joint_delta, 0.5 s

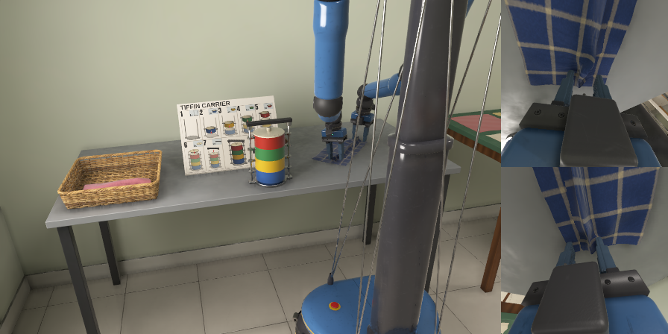R joints -8 24 47 2 -67 -128, 557 -146 24, 6 3 -100, 71 70 7, 42. L joints -25 1 78 7 -82 -21, 374 49 24, -9 -10 -99, -70 -71 13, 39. Torso joints 840. Base. Camera -1115 692 715, 90 -16 -42, -19 -98 -4

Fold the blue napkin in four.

R503434710497352569503 L514500607494387428505 B500500500
